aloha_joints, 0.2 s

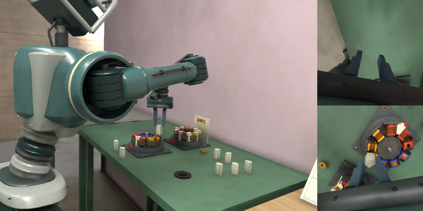R joints 100 6 -101 78 -79 82 31, 475 34 946, 1 0 -100, -64 77 -1, 24. L joints 117 71 -119 108 -83 84 -89, 417 367 952, 0 0 -100, 84 -54 1, 35. Torso joints 365. Base. Camera -286 -784 1206, 67 73 -16, 74 -67 5
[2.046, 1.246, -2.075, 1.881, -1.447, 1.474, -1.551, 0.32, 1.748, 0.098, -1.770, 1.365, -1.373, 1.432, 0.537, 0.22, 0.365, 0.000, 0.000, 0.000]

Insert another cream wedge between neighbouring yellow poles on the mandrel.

[2.045, 1.246, -2.075, 1.880, -1.447, 1.474, -1.551, 0.32, 1.736, 0.103, -1.771, 1.361, -1.372, 1.426, 0.528, 0.00, 0.365, 0.000, 0.000, 0.000]
